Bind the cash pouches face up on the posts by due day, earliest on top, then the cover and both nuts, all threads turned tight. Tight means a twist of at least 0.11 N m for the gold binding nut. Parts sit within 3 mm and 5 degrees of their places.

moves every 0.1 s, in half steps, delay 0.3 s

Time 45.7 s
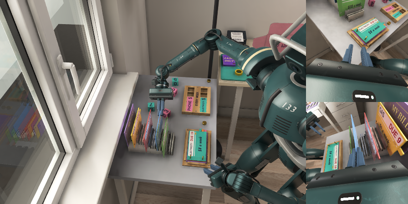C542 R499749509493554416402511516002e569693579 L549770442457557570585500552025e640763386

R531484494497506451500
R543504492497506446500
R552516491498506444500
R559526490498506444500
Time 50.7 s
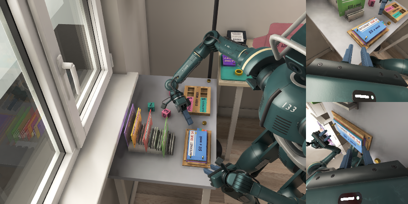C542 R535772513538557427489581558021e569695578 L549770442457557570585500552025e640763386

R405452526491482549500
R396450524489482550500
R394450523490480552500e463496479
R394452521492482551500
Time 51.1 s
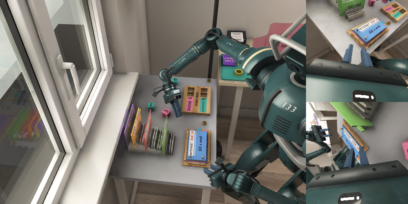C542 R517762518525565428451573548015e567694578 L549770442457557570585500552025e640763386

R397452517492482551500
R407462511492482551500
R418470505492482551500
R433478499492482546500
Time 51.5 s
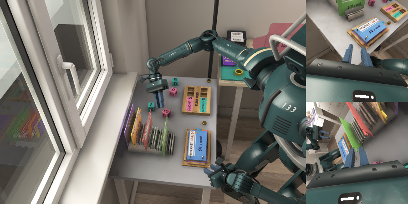C542 R494752523510566425421551534015e559694572 L549770442457557570585500552025e640763386

R449488495493484541500
R468496493493490529500
R484500493496496518500
R494500497
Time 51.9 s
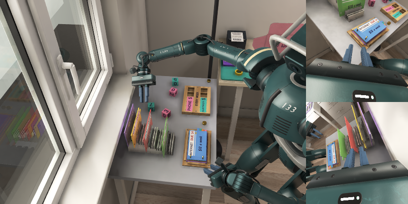C542 R477745524497562422404520519015e552696566 L549770442457557570585500552025e640763386

hold
R500500500
hold
R499502498
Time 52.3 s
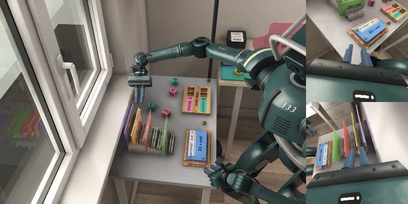C542 R474745523493560420402509516015e551697565 L549770442457557570585500552025e640763386

R500506491
R500514479500498500500
R498522469
R496526461
R497524467
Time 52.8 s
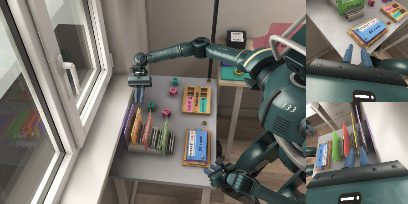C542 R474746522493560420402509516015e551698565 L549770442457557570585500552025e640763386

R498518476
R498508488
hold
hold
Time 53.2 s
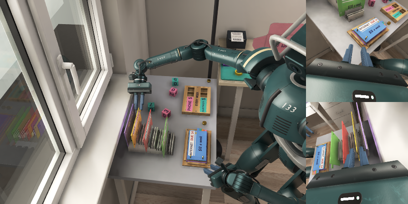C542 R473751514494560420402509515015e549700563 L549770442457557570585500552025e640763386

R501500502499500498485
hold
R500500500500500500500
hold
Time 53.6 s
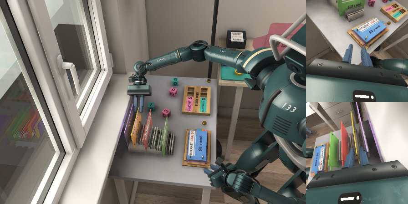C542 R473752513494560420402510515011e549700562 L549770442457557570585500552025e640763386

hold
hold
R500482500
R498460501
R498432501
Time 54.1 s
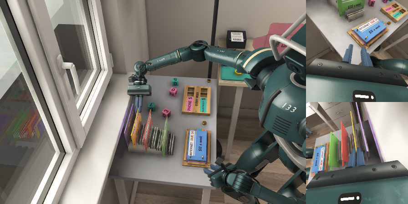C542 R473752513494560420402510515002e549700563 L549770442457557570585500552025e640763386

R502416499499500498500
R519422496499502487500
R538444494498502476500
R557478491497504463500
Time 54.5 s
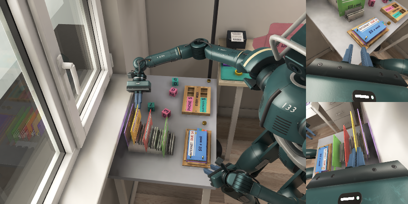C542 R473741513494560420402510515002e550695565 L549770442457557570585500552025e640763386

R572508489498504453500
R583530488497504446500e522494518
R590540484497506446500e525498520
R594548484499506445500
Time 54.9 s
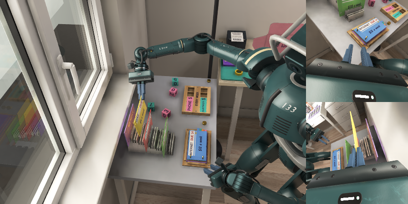C542 R482732512505559420407531518002e554693569 L549770442457557570585500552025e640763386

R599558483498506444500
R596560483497506446500
R594562484497504446500
R591560486499504445500
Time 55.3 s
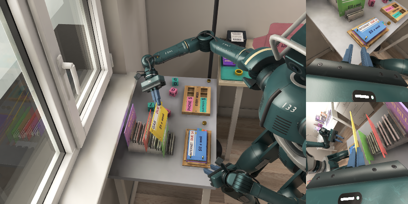C542 R503741509525552418429567521002e560694573 L549770442457557570585500552025e640763386

R583558485499506445500
R571550487499506450500
R560544489498504453500
R546534492498504460500
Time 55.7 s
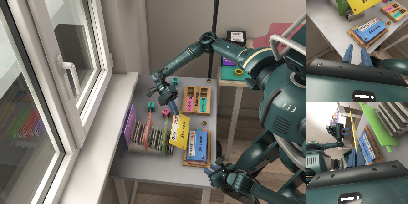C542 R523755505540537416463590522002e563698574 L549770442457557570585500552025e640763386

R534526495498504469500
R519518496501502481500
R510510497501500490500
R504504500500500496500
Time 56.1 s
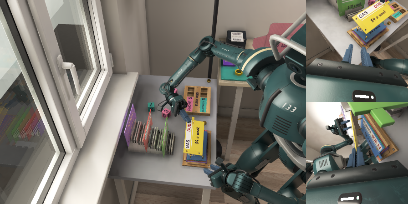C542 R536763503547521414496597522002e562703573 L549770442457557570585500552025e640763386

hold
hold
hold
R500504500
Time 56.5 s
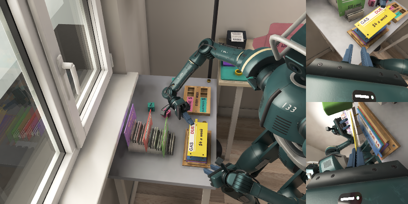C542 R538766503548518414504597522002e561704572 L549770442457557570585500552025e640763386

R500510500
R500516500
R501520502
R501520502
R500514500502500499500
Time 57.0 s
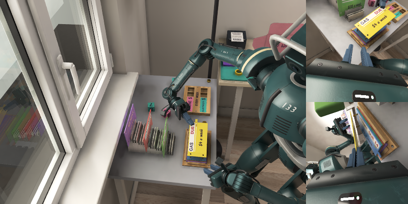C542 R538767503548518414503597522002e561705571 L549770442457557570585500552025e640763386

R500508500503500501500
hold
hold
R500500500500500500514
